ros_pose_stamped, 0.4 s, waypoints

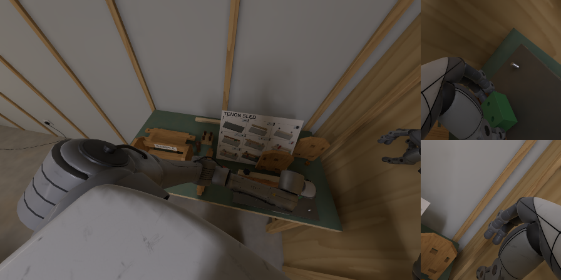R 651 -301 1202, 39 11 -91, 88 24 41, 43, tips 14 21 134, 26 81 135, 7 81 135, -11 43 71. L 540 -188 883, 30 8 -95, -37 93 -4, 45, tips 13 -19 134, 26 -80 136, 7 -81 136, -11 -47 60. Base. Head 33 51. Camera 119 39 1582, 52 34 -78, 55 -84 0
right_pose: {position: {x: 0.6514, y: -0.3007, z: 1.2021}, orientation: {x: 0.593, y: 0.778, z: 0.164, w: 0.126}}
right_gripper: {position: 0.0433}
right_thumb: {thumb_x: 0.0138, thumb_y: 0.0212, thumb_z: 0.1338}
right_index: {index_x: 0.0258, index_y: 0.0808, index_z: 0.1355}
right_middle: {middle_x: 0.0070, middle_y: 0.0806, middle_z: 0.1351}
right_ring: {ring_x: -0.0110, ring_y: 0.0435, ring_z: 0.0712}
left_pose: {position: {x: 0.5403, y: -0.1883, z: 0.8829}, orientation: {x: -0.188, y: 0.969, z: 0.012, w: 0.157}}
left_gripper: {position: 0.0451}
left_thumb: {thumb_x: 0.0135, thumb_y: -0.0194, thumb_z: 0.1339}
left_index: {index_x: 0.0264, index_y: -0.0804, index_z: 0.1356}
left_middle: {middle_x: 0.0071, middle_y: -0.0810, middle_z: 0.1356}
left_ring: {ring_x: -0.0110, ring_y: -0.0470, ring_z: 0.0600}
base: {forward: 0.0000, left: 0.0000, turn_left: 0.000}
head: {pan: 0.577, tilt: 0.895}

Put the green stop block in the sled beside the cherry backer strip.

right_pose: {position: {x: 0.6514, y: -0.3005, z: 1.2022}, orientation: {x: 0.593, y: 0.778, z: 0.164, w: 0.126}}
right_gripper: {position: 0.0432}
right_thumb: {thumb_x: 0.0137, thumb_y: 0.0208, thumb_z: 0.1346}
right_index: {index_x: 0.0259, index_y: 0.0811, index_z: 0.1355}
right_middle: {middle_x: 0.0069, middle_y: 0.0808, middle_z: 0.1354}
right_ring: {ring_x: -0.0110, ring_y: 0.0435, ring_z: 0.0707}
left_pose: {position: {x: 0.5399, y: -0.1893, z: 0.8746}, orientation: {x: -0.188, y: 0.969, z: 0.012, w: 0.157}}
left_gripper: {position: 0.0306}
left_thumb: {thumb_x: 0.0154, thumb_y: -0.0352, thumb_z: 0.1319}
left_index: {index_x: 0.0256, index_y: -0.0732, index_z: 0.1345}
left_middle: {middle_x: 0.0068, middle_y: -0.0734, middle_z: 0.1332}
left_ring: {ring_x: -0.0110, ring_y: -0.0464, ring_z: 0.0604}
